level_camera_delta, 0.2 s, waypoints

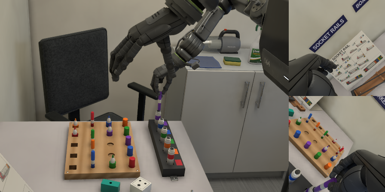R 102 553 1191, -3 100 1, -97 -3 -23, 5, tips 13 31 105, 20 49 105, 5 49 106, -8 34 54, -18 33 48. L 17 234 578, 0 100 0, 99 0 13, 81, tips 13 10 103, 18 -89 104, 3 -90 105, -11 -90 102, -24 -88 86. Base. Camera 720, 3 43 90, 100 -7 0

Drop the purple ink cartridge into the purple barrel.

R500510500500500503495t500503499i500498499m500499500r500500500l500500500 L500500499500500500500 B500500500
